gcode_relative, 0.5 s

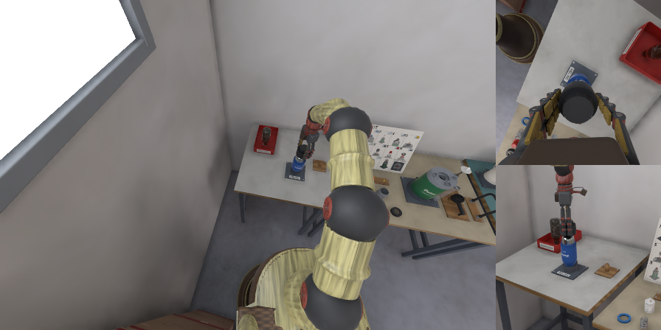R 738 -133 1006, -1 0 -100, 94 33 -1, 72. Camera 53 190 1903, 55 0 -84, 0 -100 0

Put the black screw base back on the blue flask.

G91 G1 X1.3 Y2.6 Z-28.3 A0.0 B0.0 C0.0 S60.1
